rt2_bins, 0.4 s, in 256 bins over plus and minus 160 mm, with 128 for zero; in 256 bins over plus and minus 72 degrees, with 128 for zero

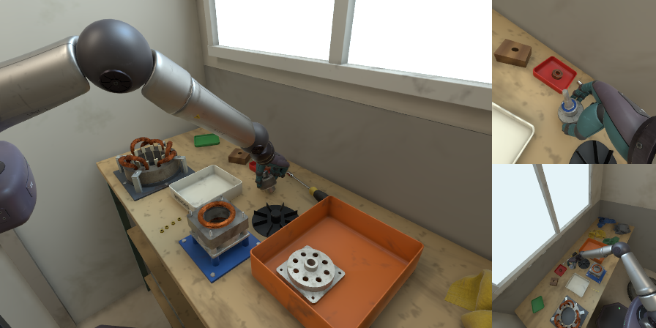R 703 -114 867, -4 19 -98, 99 12 -2, 51, tips 15 14 125, 24 79 125, 6 80 125, -10 43 56, -22 42 51. Base. Camera 221 -652 1360, 52 69 -51, 78 -62 -5

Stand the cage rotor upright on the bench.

0 129 126 129 155 131 128 159 128 128 128 128 128 128 128 128 128 128 128 128 128 128 128 128 128 128
